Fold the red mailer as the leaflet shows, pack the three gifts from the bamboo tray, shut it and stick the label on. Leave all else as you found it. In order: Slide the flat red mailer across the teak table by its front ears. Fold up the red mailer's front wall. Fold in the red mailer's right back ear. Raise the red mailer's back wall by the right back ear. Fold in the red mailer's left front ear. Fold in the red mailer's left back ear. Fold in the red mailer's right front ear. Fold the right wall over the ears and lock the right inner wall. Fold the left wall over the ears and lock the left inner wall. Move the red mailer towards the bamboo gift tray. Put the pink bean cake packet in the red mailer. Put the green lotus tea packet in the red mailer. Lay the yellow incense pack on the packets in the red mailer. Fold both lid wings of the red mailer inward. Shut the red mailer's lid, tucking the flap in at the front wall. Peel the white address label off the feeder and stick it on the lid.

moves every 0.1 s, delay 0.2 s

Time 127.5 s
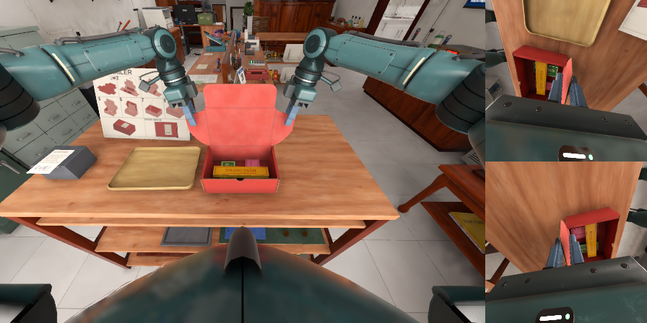C546 R539578368483598499502500400009e591528306 L464578368517598500500500600010e414526303 E500546

hold
R500500500500500500497 L500500500500500500497
hold
R499500498500504500500 L500500498500496500500
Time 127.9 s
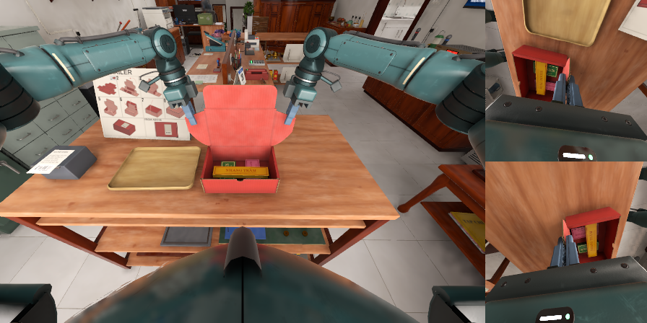C546 R539578368483598500502500400003e591528306 L464578368517598500500500600003e414526303 E500546

R499500495501512500505 L500500495501488500500
R498500492501518500500e511495494 L500500493501482500500
R498500492501520500500e511493493 L501500493501480500505
R498500492501520501500e510494494 L502501493501480500500
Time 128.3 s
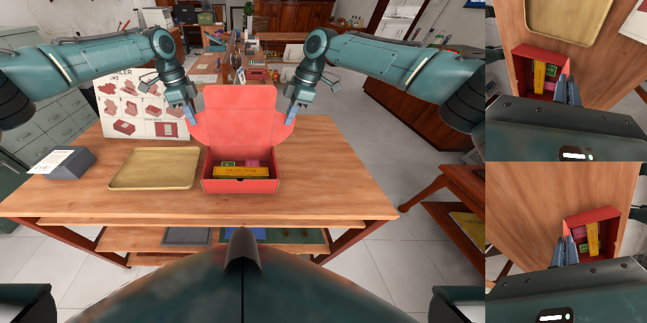C546 R538578367483598503491501400003e594527305 L464578367517598503489499599002e411525302 E500546

R498501492501520501500e510494493 L503501493501480499500
R497501492502520501500e509496494 L503501492501480499500
R497501492502520501500e507495495 L504501492501480499500
R496501493502520501500e506496495 L504501492502480499500
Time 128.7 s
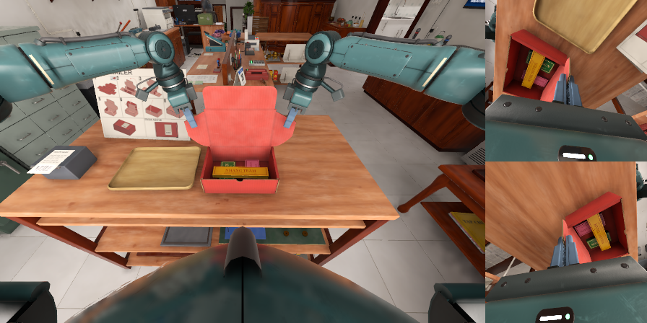C546 R538578363484598509463503407003e598525302 L464578364516598510461497592002e407524299 E500546

R496501493502520501500 L505501492502480499500
R495501493502519502500 L505501493502481499500e497493496
R495502493502519502500 L505502493502481499500e498491496
R495502493502520502500 L506502493502480498500e499492497
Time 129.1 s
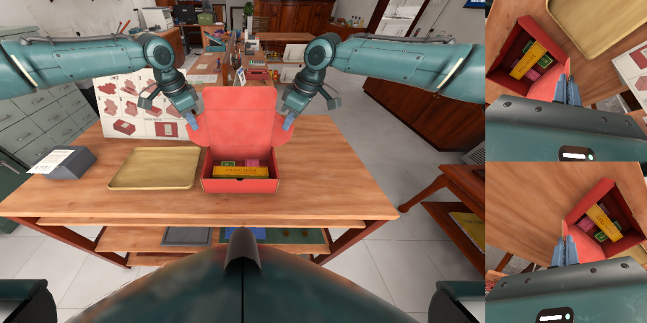C546 R536578360486598517438505421003e601523300 L466578360514597518436495577003e405521297 E500546

R495502493503520502500 L506502493502480498500e500493497
R494502493503520502500 L506502493503481498500
R494502493503519503500 L506502494503481498500
R494503494503519503500 L507502494503481497500
